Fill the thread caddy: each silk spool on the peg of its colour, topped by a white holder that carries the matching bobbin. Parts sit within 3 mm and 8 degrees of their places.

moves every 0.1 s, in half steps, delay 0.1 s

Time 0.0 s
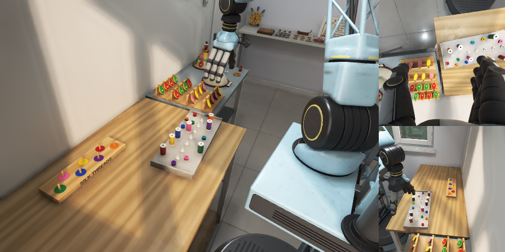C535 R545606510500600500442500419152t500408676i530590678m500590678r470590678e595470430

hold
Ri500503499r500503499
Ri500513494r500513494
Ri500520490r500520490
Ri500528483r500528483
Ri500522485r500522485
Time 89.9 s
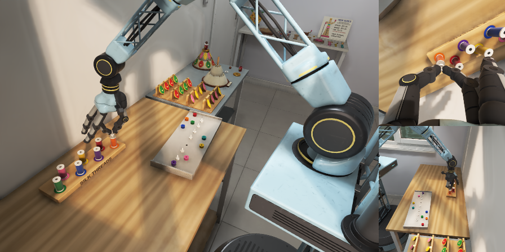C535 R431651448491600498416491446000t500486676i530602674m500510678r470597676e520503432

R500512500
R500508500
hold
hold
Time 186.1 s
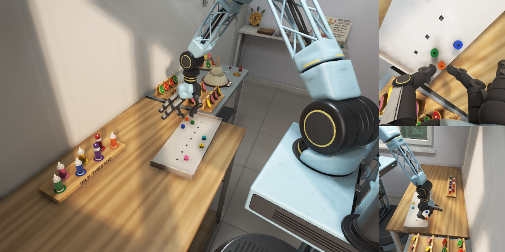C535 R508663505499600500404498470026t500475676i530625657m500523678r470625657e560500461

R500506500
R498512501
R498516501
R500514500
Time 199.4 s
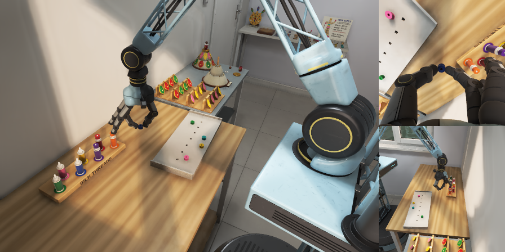C535 R455643447499600499405499470016t500479676i530602673m500517677r470610669e531490426

R422500432
R420500432
R422500432
R422500432
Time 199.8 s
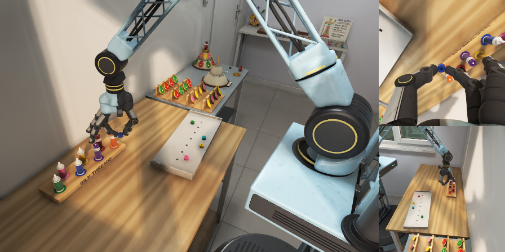C535 R438643432499600500405499470016t500479676i530601673m500517677r470610669e521495419

R422500432
R422500432
R424502433e455534473
R432508440
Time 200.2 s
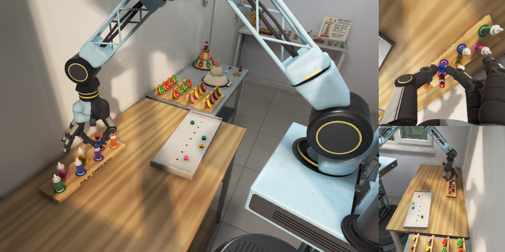C535 R422643418499600500405499470016t500479676i530601673m500517677r470610669e510502412

R441514451
R460516465
R478514481
R492506494
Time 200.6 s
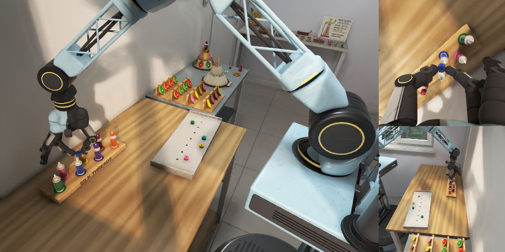C535 R411646408499600500405499470016t500479676i530601673m500517677r470610669e504508408

hold
R500500500
hold
hold
R500504500
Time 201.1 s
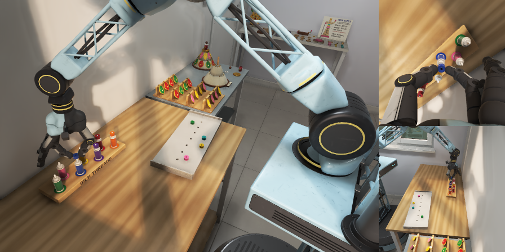C535 R410647408499600500405499470016t500479676i530601673m500517677r470610669e503508408

R501506502
R501510502
R502510499
R502510499
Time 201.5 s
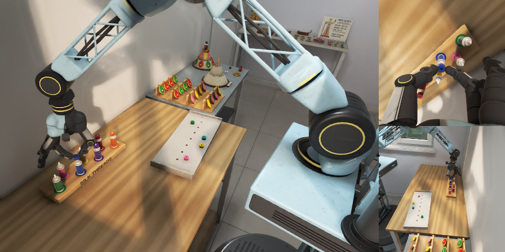C535 R410649408499600499405499470016t500479676i530601673m500517677r470610669e503509408

R500510500
R500512500
R500512500
R500508500
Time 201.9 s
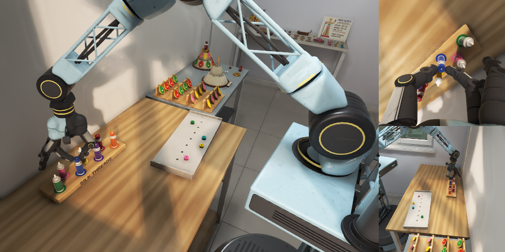C535 R410651408499600500405499470016t500479676i530601673m500517677r470610669e502510408

hold
hold
Ri500499500m500496499
Rt500501500m500498500r500501500
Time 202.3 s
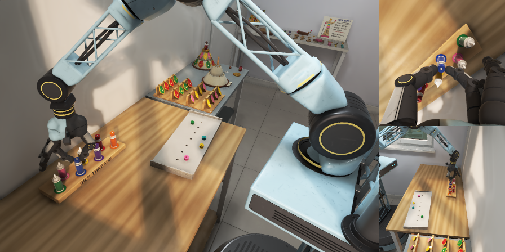C535 R410651408499600500405499470016t500479676i530601674m500518678r470610669e502510408

Rt500499500i500501500m500500499
Ri500501500m500500499
Rt500499500m500501500r500501500
Rt500499500m500501500r500498501
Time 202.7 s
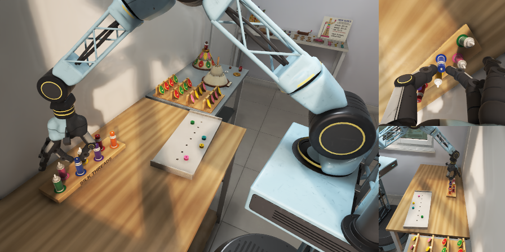C535 R410651408499600500405499470018t500477676i530601673m500519677r470610668e502510408

Rt500497500m500503500r500499501
Rt500496500
Rt500498500i500503498r500505497
Ri500513492m500502501r500508494
